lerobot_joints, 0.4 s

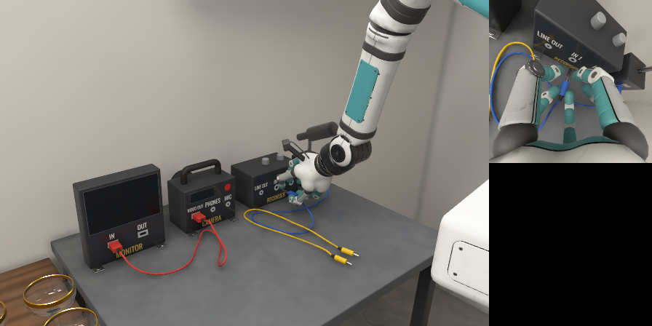R joints 23 61 101 -14 -32 114, 694 -236 72, 73 -17 -66, -42 -88 -23, 40, tips 0 -30 147, 18 -6 147, 17 24 147, -16 18 147, -29 -4 149. Torso joints 811. Base. Camera 34 603 573, 66 -65 -38, -70 -71 1
{"j1.pos": 23.1, "j2.pos": 61.4, "j3.pos": 101.0, "j4.pos": -14.1, "j5.pos": -31.5, "j6.pos": 113.8, "grip.pos": 25, "thumb_x.pos": 0.0, "thumb_y.pos": -30.1, "thumb_z.pos": 146.8, "index_x.pos": 17.8, "index_y.pos": -6.0, "index_z.pos": 146.8, "middle_x.pos": 16.9, "middle_y.pos": 23.6, "middle_z.pos": 146.9, "ring_x.pos": -16.4, "ring_y.pos": 18.0, "ring_z.pos": 146.7, "little_x.pos": -29.5, "little_y.pos": -3.9, "little_z.pos": 148.9, "t1.pos": 810.7, "forward.pos": 0.0, "left.pos": 0.0, "turn_left.pos": 0.0}

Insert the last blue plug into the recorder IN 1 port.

{"j1.pos": 22.8, "j2.pos": 62.8, "j3.pos": 97.4, "j4.pos": -15.8, "j5.pos": -29.7, "j6.pos": 115.8, "grip.pos": 24, "thumb_x.pos": 0.0, "thumb_y.pos": -29.8, "thumb_z.pos": 147.1, "index_x.pos": 17.6, "index_y.pos": -6.1, "index_z.pos": 146.8, "middle_x.pos": 17.3, "middle_y.pos": 24.3, "middle_z.pos": 147.1, "ring_x.pos": -19.6, "ring_y.pos": 10.5, "ring_z.pos": 144.6, "little_x.pos": -24.5, "little_y.pos": 3.5, "little_z.pos": 146.0, "t1.pos": 810.7, "forward.pos": -0.1, "left.pos": 0.0, "turn_left.pos": 0.0}
